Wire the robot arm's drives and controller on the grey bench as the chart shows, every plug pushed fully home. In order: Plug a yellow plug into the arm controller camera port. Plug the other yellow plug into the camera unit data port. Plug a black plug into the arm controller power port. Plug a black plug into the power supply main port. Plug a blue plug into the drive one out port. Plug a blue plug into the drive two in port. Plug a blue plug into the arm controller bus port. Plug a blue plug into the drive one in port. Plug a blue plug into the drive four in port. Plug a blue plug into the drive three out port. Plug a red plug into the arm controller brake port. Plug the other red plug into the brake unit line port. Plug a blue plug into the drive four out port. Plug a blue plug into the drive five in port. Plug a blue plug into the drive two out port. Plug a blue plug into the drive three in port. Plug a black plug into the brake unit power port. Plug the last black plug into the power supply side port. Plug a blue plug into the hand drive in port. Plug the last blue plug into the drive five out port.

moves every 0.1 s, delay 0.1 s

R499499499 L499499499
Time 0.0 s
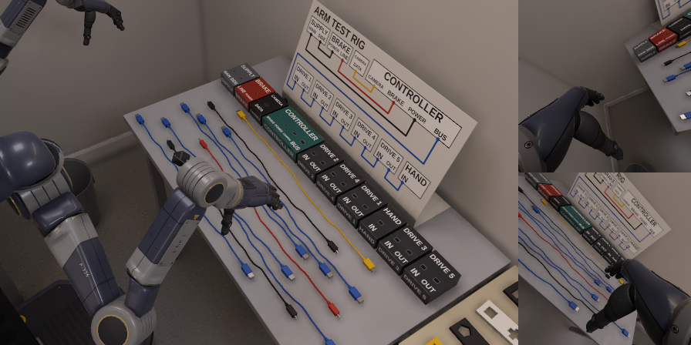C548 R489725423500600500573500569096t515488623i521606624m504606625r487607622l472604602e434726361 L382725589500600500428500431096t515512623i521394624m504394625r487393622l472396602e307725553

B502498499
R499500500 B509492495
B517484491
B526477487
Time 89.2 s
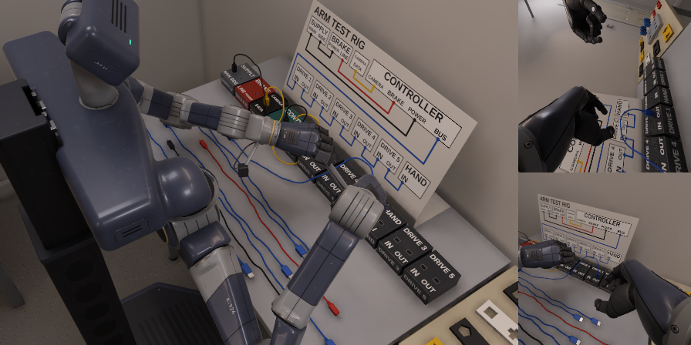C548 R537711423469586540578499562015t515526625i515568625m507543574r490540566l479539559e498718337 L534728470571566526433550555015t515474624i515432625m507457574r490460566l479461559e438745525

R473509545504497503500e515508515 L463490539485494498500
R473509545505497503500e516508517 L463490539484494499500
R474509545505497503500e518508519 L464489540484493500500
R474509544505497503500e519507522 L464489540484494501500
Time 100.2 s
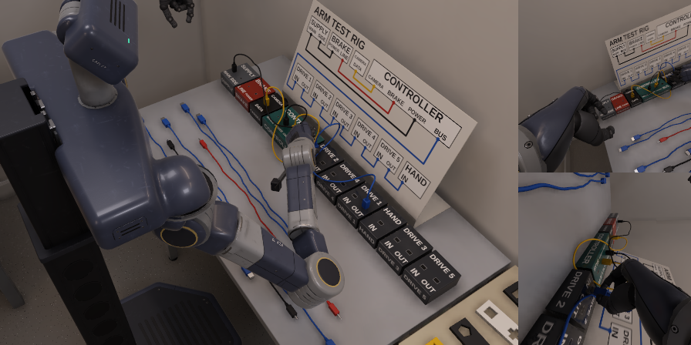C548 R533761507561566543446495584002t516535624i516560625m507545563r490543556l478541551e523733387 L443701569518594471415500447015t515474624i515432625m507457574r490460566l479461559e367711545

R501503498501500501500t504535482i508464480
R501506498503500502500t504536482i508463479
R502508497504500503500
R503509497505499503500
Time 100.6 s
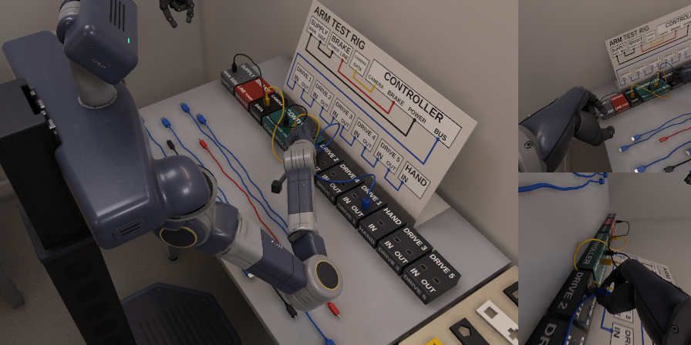C548 R533761507560566546446491584001t514536624i516560625m507545563r490543556l478541551e522733386 L443701569518594471415500447015t515474624i515432625m507457574r490460566l479461559e367711545

R503512496505500503500
R504514496504500504500
R505516497503500503500
R505515497501500502500
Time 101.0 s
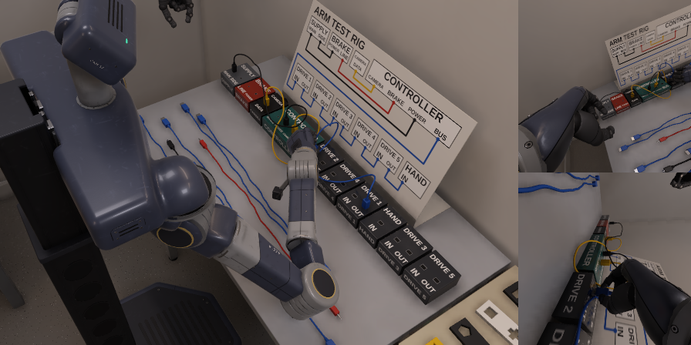C548 R533763506556564552446481582000t510538623i515562626m507545563r490543556l478541551e520735382 L443701568518594472415501447015t515474624i515432625m507457574r490460566l479461559e367711545

hold
R505506498
hold
R504505499497501499500t510532484i508461479
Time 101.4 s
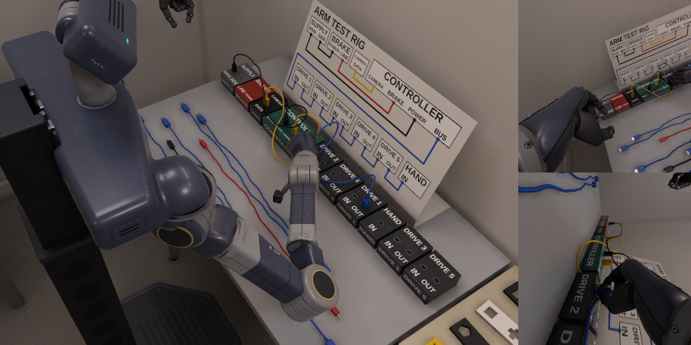C548 R533765506555564553446479581000t509539622i515562626m507545563r490543556l478541551e520735381 L443701569518594471415500447015t515474624i515432625m507457574r490460566l479461559e367711545

R501502501492501496500t509522490i506470486m500500502r500499502l500500501
R499499503488500493500t507503499i502489496m500499507r500498506l501499503
R499499502491500495500t506489501i500504499m500499506r501497506l500499505
R500500500496501498500t505489501i500507500m499499508r500499507l500499504
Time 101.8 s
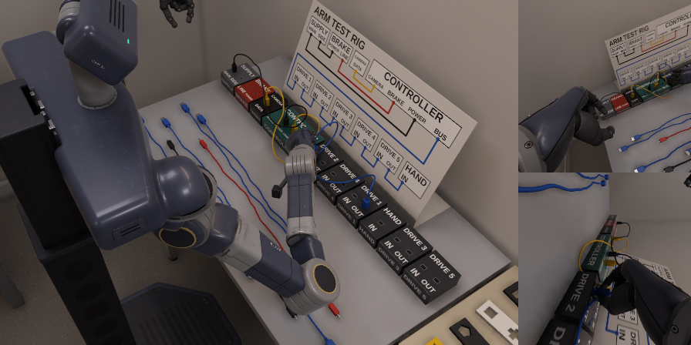C548 R533764507560566546445492583002t511535623i516561625m507544568r490541560l479541553e521735385 L443701569518594471415500447015t515474624i515432625m507457574r490460566l479461559e367711546

Rt504489501i499508500
Rt502491501r500501503l500500502
Rt503493501i500501500r500500502
R500500499m500500501l500500502
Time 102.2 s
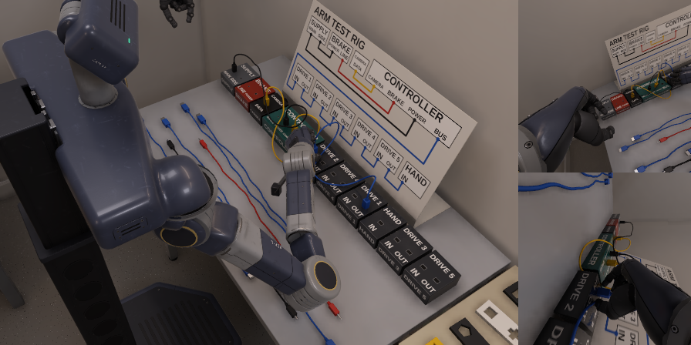C548 R533764507561566544446494584016t514525624i515569625m506543574r490540565l478540557e521735386 L443701569518594471415500447015t515474624i515432625m507457574r490460566l479461559e367711545

hold
R496494496
R491486492l501499501
R488478490500501502500t501500500
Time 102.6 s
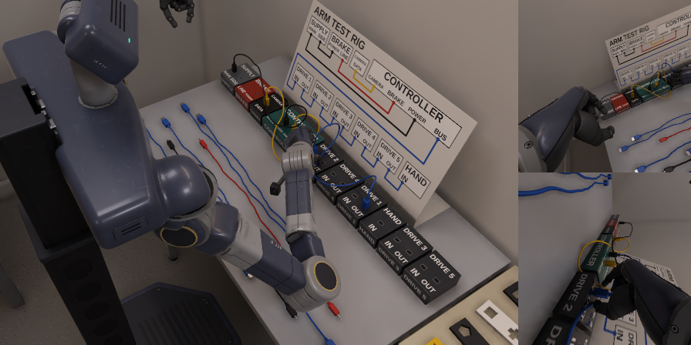C548 R531763506561566544446494584018t517522624i516569625m506543574r490540566l478540559e521735386 L443701569518594471415500447015t515474624i515432625m507457574r490460566l479461559e367711545

R488472490499503505500t499503500
R488468491498506509500t498504500
R489465492498509512500
R489462494498511514500
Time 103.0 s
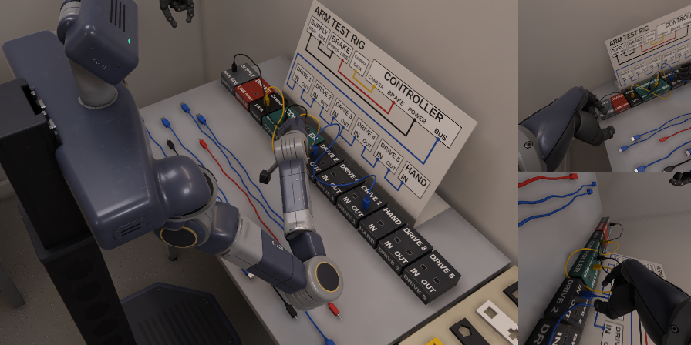C548 R526750502556573539452490587016t516525624i516569625m506543574r490540566l479539559e522733386 L443701569518594471415500447015t515474624i515432625m507457574r490460566l479461559e367711545

R488462496498511515500e513483520
R486465499498511515500
R484468503498511514500
R481473507498512514500
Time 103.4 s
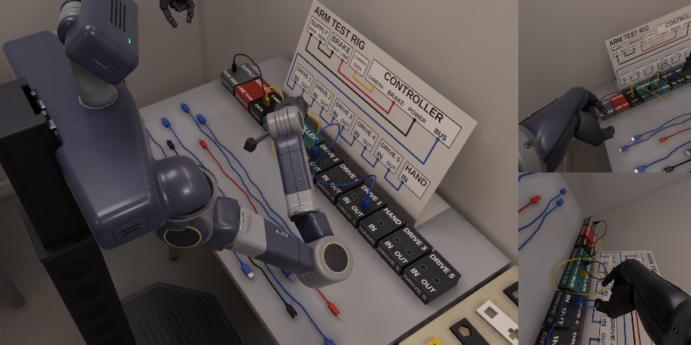C548 R520735501544586528471484594015t515526624i516569625m506543574r490540566l479539559e527727394 L443701569518594471415500447015t515474624i515432625m507457574r490460566l479461559e367711545

R479479510498512514500
R476484513499512513500
R474490516499513513500
R472495518500513513500e494493535
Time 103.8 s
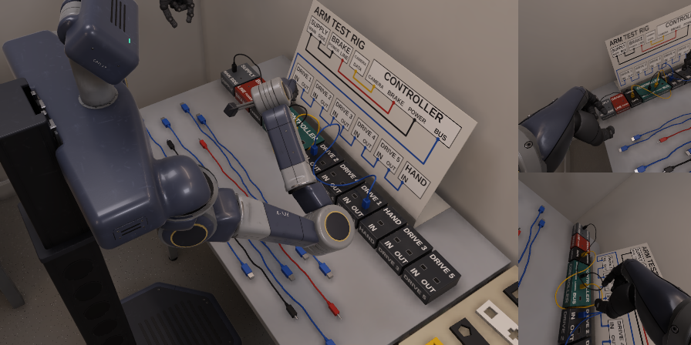C548 R509727506529594519493483598015t515526624i516569625m506543574r490540566l479539559e529721409 L443701569518594471415500447015t515474624i515432625m507457574r490460566l479461559e367711545

R470500519500513513500e491496533
R469503520501513513500e487500533
R468504520502514513500e485503531
R468505520502514513500e483504529
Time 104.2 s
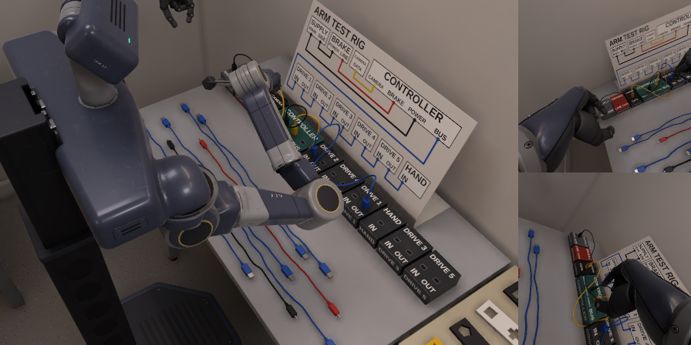C548 R495727516512598515516483597015t515526624i516569625m506543574r490540566l479539559e525719424 L443701569518594471415500447015t515474624i515432625m507457574r490460566l479461559e367711545

R468505520503513512500e481504527
R468507519504513512500e480506524
R469508518504513512500
R470511518504513512500
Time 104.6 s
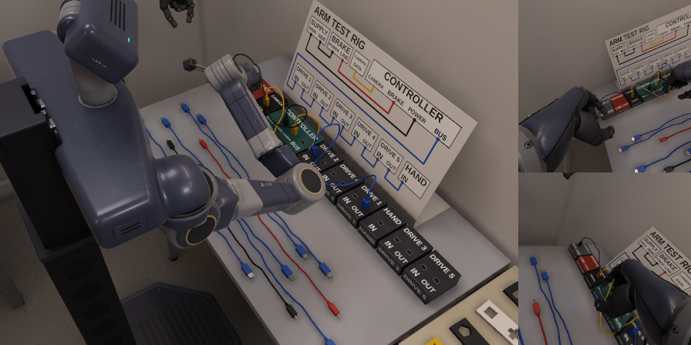C548 R481730525497598518539485591015t515526624i516569625m506543574r490540566l479539559e517721436 L443701569518594471415500447015t515474624i515432625m507457574r490460566l479461559e367711545

R471514517505513513500
R474517515506513513500
R476519514507512512500
R479523513507512512500
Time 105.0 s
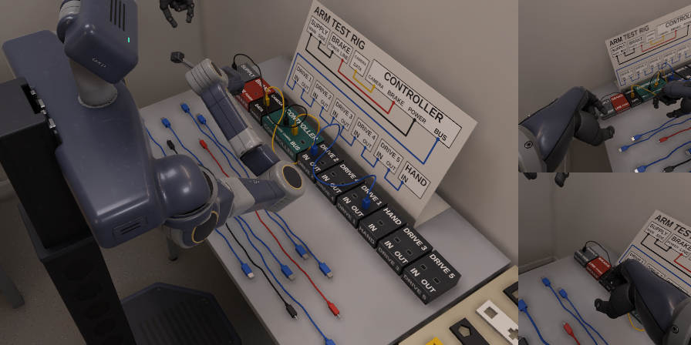C548 R468737533482595527559488580015t515526624i516569625m506543574r490540566l479539559e507727443 L443701569518594471415500447015t515474624i515432625m507457574r490460566l479461559e367711545

R482526511507512512500e484518498
R485528509507512512500
R488529508507512513500
R491531507508511513500
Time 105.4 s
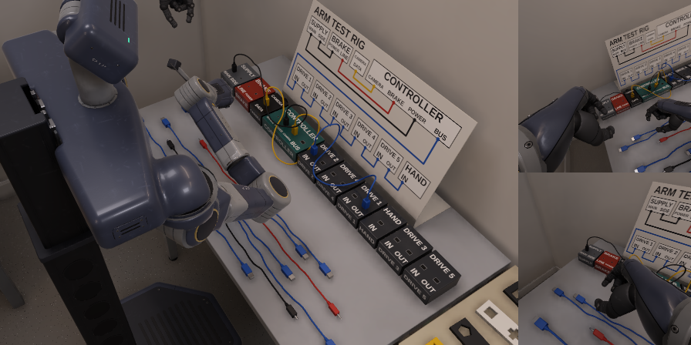C548 R460749539472587541575493566015t515526624i516569625m506543574r490540566l479539559e499736442 L443701569518594471415500447015t515474624i515432625m507457574r490460566l479461559e367711545

R495532506508511513500
R495534506507509510500e488517487
R494535506505506507500e490512491
R496525504
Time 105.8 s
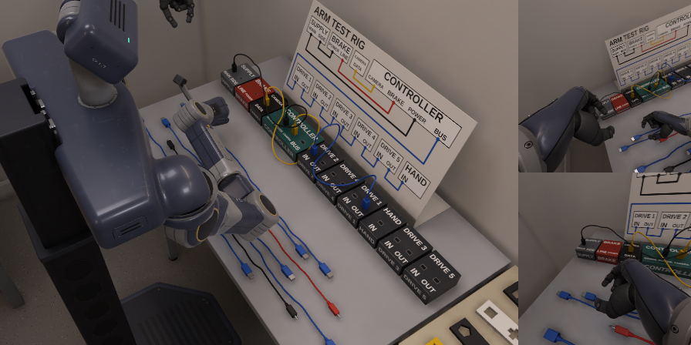C548 R457764543464576554584501554015t515526624i516569625m506543574r490540566l479539559e492745436 L443701569518594471415500447015t515474624i515432625m507457574r490460566l479461559e367711545

R498510501
hold
hold
R496503508
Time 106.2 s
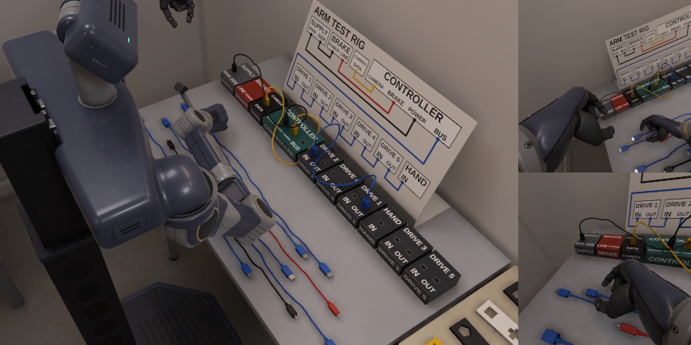C548 R456768545464575556585502553015t515526624i516569625m506543574r490540566l479539559e491747435 L443701569518594471415500447015t515474624i515432625m507457574r490460566l479461559e367711545

R493508516501500500500t500503499i500498500
R493510515t501511497i501491498m500500498r500501498l500500498
R496510510t500504500i500497500m500501500r500501500l501500500
R498509505i499498501l500500501
